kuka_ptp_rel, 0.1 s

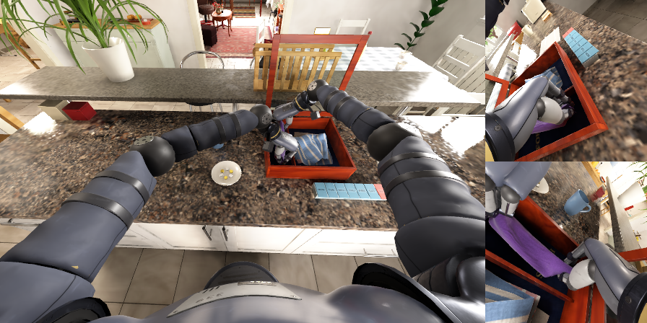R joints 76 31 -78 44 114 -69 -82, 684 -229 52, 13 -1 -99, 12 99 1, 0, tips 16 30 124, 24 43 123, 6 42 123, -10 43 56, -22 42 51. L joints 75 -5 -85 62 95 -57 -37, 502 -205 53, 0 -1 -100, 11 99 -1, 0, tips 13 -34 125, 23 -48 125, 3 -47 126, -10 -43 56, -22 -42 51. Torso joints 752. Base. Head -6 52. Camera 126 -8 547, 62 -6 -78, -10 -100 0

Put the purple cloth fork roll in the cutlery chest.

R: PTP_REL {A1 -0.26, A2 0.03, A3 0.07, A4 -0.02, A5 -0.03, A6 0.14, A7 -0.19}
L: PTP_REL {A1 -0.25, A2 -0.08, A3 -0.08, A4 -0.14, A5 -0.14, A6 0.17, A7 -0.11}
